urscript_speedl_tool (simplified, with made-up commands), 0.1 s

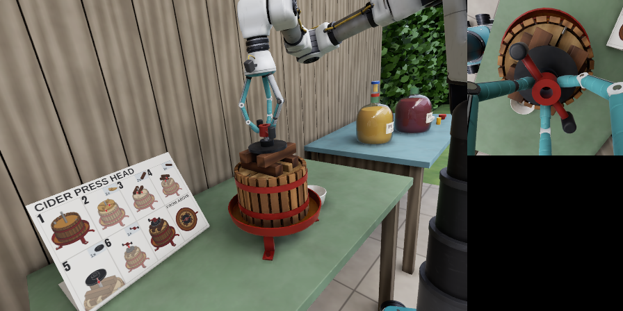R 72 155 708, 0 100 0, -60 0 80, 31, tips 0 -21 199, 21 13 199, -18 11 199. Base. Camera 493, -4 30 95, 99 14 0

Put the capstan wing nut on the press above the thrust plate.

speedl(in_tool([0.001, -0.005, 0.001, -0.01, -0.04, 0.08]), a=5)
rq_move(231)
set_thumb([0.000, 0.000, 0.000])
set_index([0.000, 0.000, 0.000])
set_middle([0.000, 0.000, 0.000])
set_base([0.000, 0.000, 0.00])
